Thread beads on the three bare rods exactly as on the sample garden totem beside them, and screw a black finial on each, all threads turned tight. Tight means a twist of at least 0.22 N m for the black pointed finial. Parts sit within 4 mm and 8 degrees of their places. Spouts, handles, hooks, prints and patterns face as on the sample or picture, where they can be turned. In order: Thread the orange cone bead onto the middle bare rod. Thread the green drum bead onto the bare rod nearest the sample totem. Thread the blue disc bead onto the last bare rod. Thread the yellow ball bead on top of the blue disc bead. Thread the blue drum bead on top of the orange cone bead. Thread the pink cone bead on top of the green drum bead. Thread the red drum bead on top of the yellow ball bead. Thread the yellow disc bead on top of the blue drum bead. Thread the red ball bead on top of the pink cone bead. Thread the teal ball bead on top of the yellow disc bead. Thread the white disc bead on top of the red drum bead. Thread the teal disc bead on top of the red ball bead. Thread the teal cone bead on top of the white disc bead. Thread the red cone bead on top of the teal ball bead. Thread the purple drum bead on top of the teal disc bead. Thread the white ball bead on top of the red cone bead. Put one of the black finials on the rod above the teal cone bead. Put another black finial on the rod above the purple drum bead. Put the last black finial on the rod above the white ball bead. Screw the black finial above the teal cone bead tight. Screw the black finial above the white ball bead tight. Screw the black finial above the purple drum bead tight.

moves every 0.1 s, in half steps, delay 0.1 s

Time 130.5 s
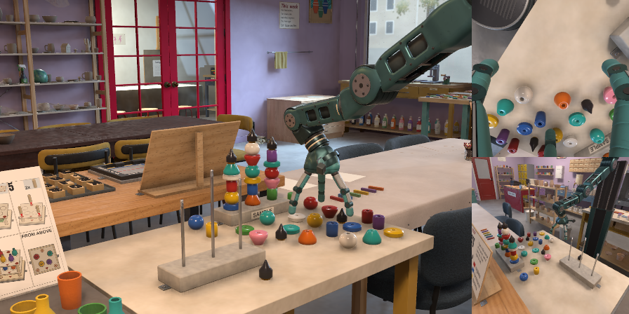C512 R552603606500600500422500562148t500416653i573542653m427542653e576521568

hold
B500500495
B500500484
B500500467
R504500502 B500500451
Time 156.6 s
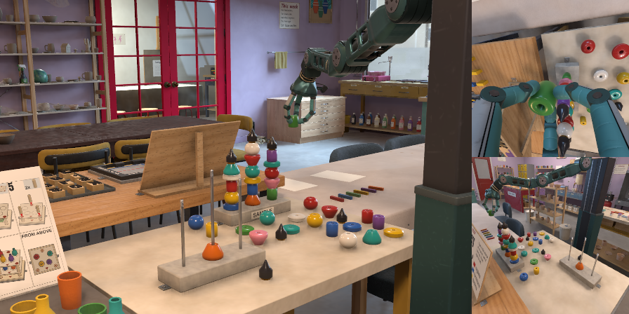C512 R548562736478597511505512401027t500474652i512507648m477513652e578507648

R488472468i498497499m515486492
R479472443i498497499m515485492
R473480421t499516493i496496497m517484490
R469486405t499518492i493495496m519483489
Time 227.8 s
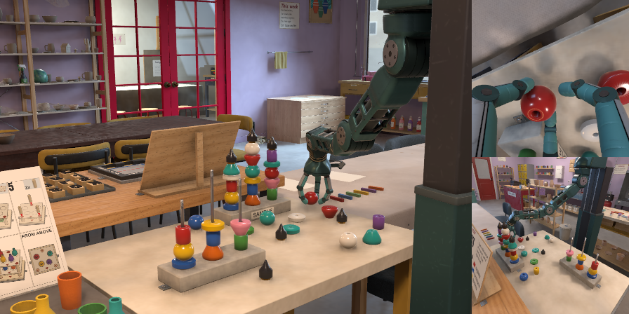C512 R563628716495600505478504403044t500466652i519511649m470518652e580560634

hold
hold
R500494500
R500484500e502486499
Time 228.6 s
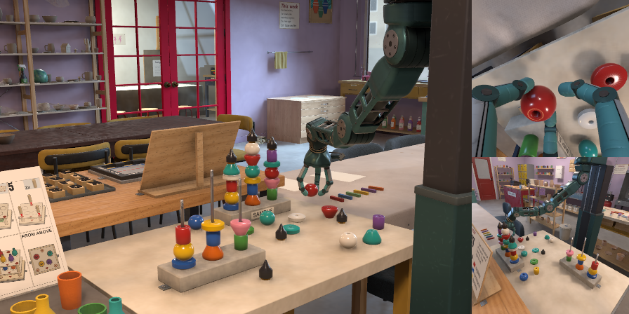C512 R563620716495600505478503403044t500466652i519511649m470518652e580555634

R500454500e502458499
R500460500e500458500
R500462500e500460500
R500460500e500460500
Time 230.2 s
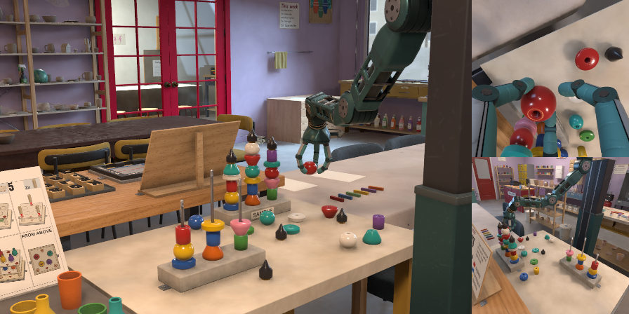C512 R561600711495600505481504402044t500466652i519511649m470517652e580540629

R454472404500490500500
R454474404500490500500
R454474404498490501500
R453474405498490501500
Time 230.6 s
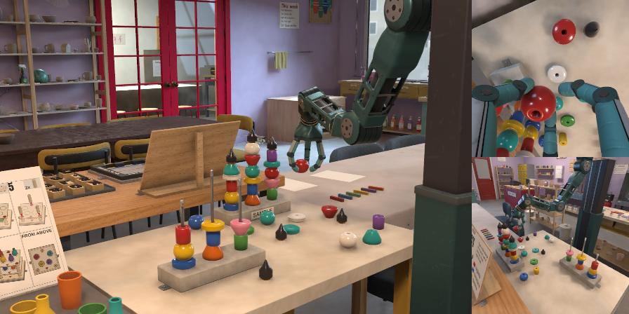C512 R551595690495600505488504401044t500466652i519511649m470517652e579552613

R453476405498490501500
R453476405497490499500
R453476405499490498500
R451476406500490500500
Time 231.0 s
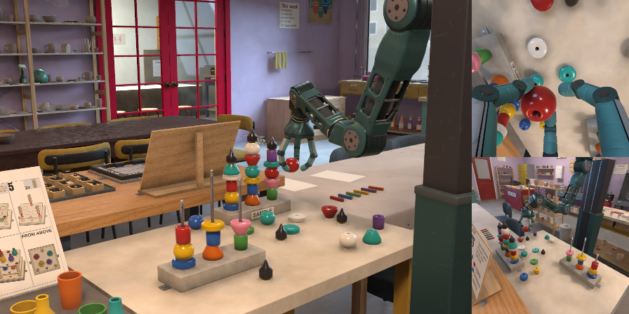C512 R541589669495600504496504400044t500466652i519511649m470517652e579558601

R450476404498490501500
R451476406498490501500
R453478405498490501500
R451478406497488499500
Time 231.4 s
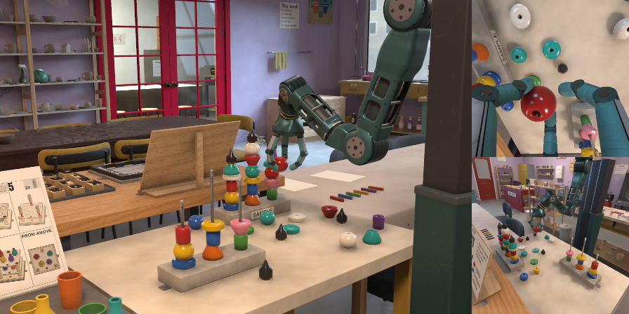C512 R531584649494600504503504400044t500466652i519511649m470517652e578560591

R451476406497488499500
R451476406500488500500
R450476404500490500500
R451478406498490501500
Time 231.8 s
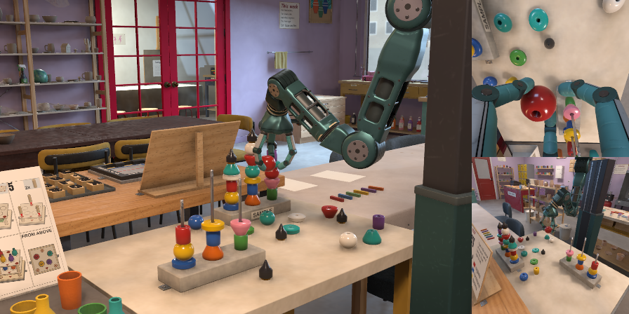C512 R521580628494600504512504401044t500466652i519511649m470517652e575561584

R451478406498488501500
R451478406498488501500
R451480406498488501500
R454484411497490499500
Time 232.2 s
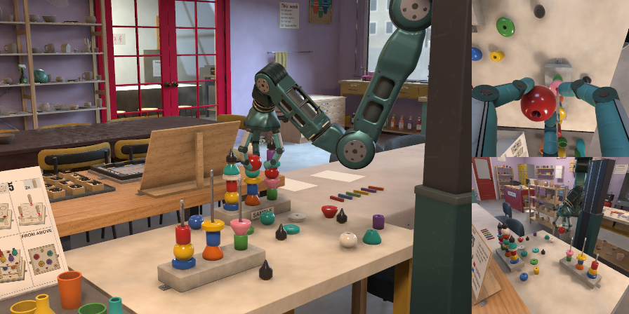C512 R511575607493600503520504402044t500466652i519511649m470517652e569560579

R464494429499490498500
R474500450500492500500
R488502475498496501500
hold
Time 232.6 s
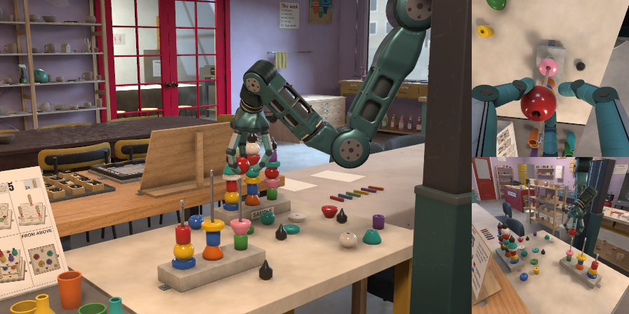C512 R503574593494600502526504404044t500466652i519511649m470518652e564558573

R501500502
hold
R500500500m511493497
R502508499m511492497
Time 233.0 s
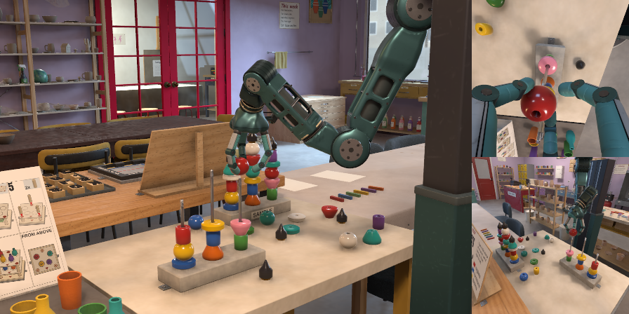C512 R503574593493600502526503404044t500466652i519511649m470517652e564558573

R503516501m511492497
R503520501m510492496
R501522502m510492496
R502534499501500506500m510492496
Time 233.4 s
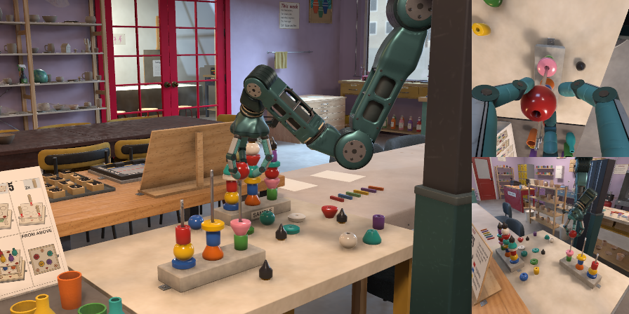C512 R504577593493600502526503404043t500466652i519511649m470517652e565559573

R502548499502500512500m510493497
R503566498506500519500m510493497
R504578500508500526500m510493497
R504582500508500526500m510492496
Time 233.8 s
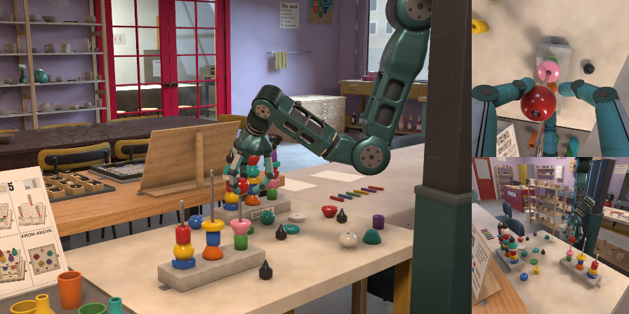C512 R504589593483598505526509404044t500466652i519511649m470517652e575562572

R504578500507500524500m510492496
R503564498504500516500m510492496
R502546499501500506500m510492497
R500524500m510492497
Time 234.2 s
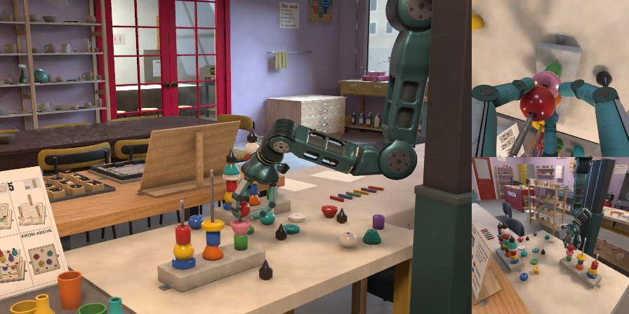C512 R504604593470595508524516404043t500466652i519511649m470517652e590565571

Rm510492497
Rm510492497
Rm510492497
Rm510492496
